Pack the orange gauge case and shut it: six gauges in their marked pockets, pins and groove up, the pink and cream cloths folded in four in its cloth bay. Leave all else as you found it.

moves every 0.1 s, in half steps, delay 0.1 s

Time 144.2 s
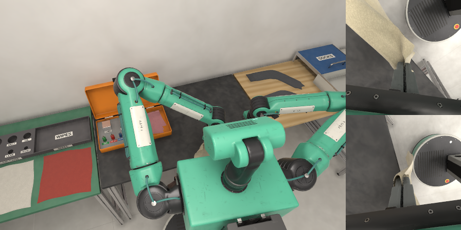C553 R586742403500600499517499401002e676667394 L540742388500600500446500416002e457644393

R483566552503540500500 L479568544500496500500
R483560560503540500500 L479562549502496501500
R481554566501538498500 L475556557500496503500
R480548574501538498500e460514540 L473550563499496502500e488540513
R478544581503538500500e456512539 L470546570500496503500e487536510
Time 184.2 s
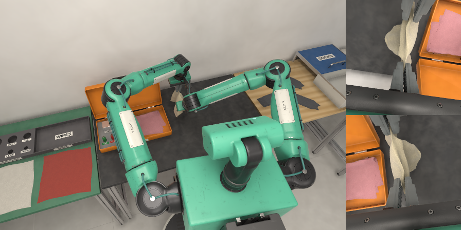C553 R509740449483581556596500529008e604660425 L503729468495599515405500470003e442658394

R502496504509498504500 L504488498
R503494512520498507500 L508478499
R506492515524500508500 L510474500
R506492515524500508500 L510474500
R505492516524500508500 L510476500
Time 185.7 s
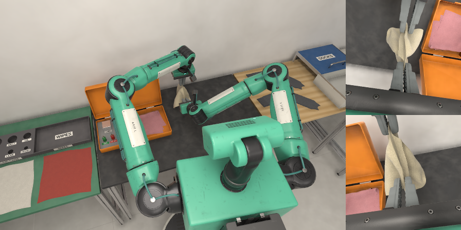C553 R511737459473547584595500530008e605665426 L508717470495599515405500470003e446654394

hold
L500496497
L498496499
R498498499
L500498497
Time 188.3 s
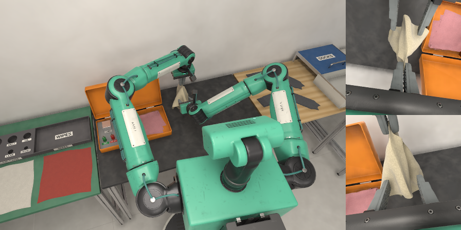C553 R511737459473547584595500530050e605665426 L507717470495599515405500470003e446654394

R513484462
R519494454
R522516454503502500500
R521532461506502499500 L501498498500482500500
R517534468504500501500 L500500500500458500500
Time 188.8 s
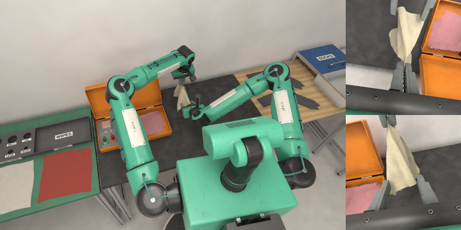C553 R515738449474546585596500530050e605666427 L507717470495599515405500468003e446653394

R513522480 L500500500500446500500e524494505
R507508490502500501500 L500500497502442501500
L500498497502442501500
R500498497 L500500497500440500500e527498507
L500500497500442500500
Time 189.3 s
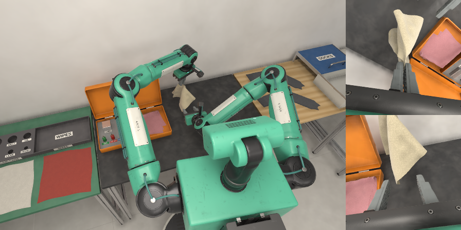C553 R517743446473544586595500530050e605669427 L507718470488599510434500425003e452651395

L501500498502442501500
L502500497500442500500e527502507
L501500498500442500500
L502500497500442500500
L501500496500440500500e522504507
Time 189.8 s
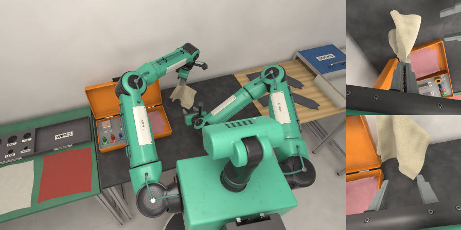C553 R517743446473544586595500530050e605669427 L508718470485599501489500401003e458651397

L501500498502442501500
L502498497502442501500
L501500496500442500500e518508506
L500500497500442500500
L501500498500442500500
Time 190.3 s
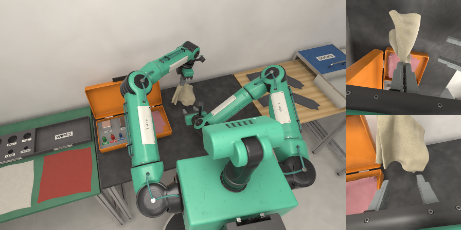C553 R517743446473544586595500530050e605669427 L508719470486599494539500408003e463651398

L501500496501444498500e510508507
L499500494500442500500
L500498497500442500500
L500500497500442500500e509506504
L500502497502442501500
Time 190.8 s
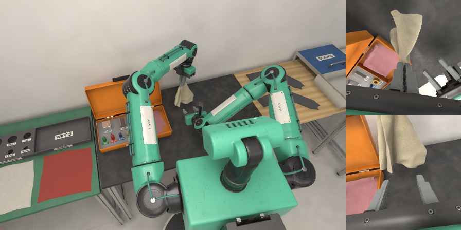C553 R517743446473544586595500530050e605669427 L508719470492599486585499447003e464652398

L502500497502442501500
L501500498500440500500e494520505
L500500500501442498500
L500502497501442498500
L502498497500442500500
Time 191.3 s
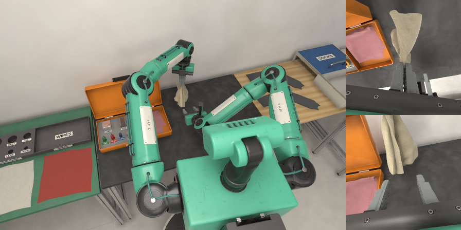C553 R517743446473544586595500530050e605669427 L508720470500599485600500495003e461653398

L501498498500444500500e490512503
L501498498500460500500
L500500497500482500500e496514505
hold
hold
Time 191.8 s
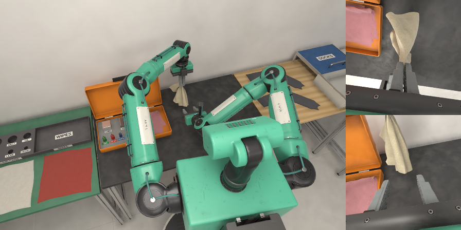C553 R517743446473544586595500530050e605669427 L508720470505599485595500530003e459654398

hold
hold
hold
hold
hold
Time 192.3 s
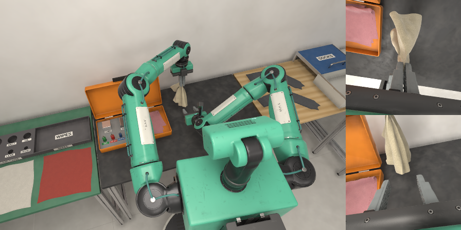C553 R517743446473544586595500530050e605669427 L508720470505599485595500530003e459654398

hold
hold
hold
hold
hold
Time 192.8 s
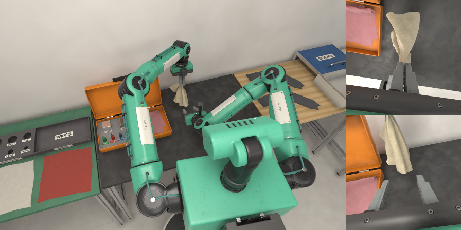C553 R517743446473544586595500530050e605669427 L508720470505599485595500530003e459654398

hold
hold
hold
hold
hold
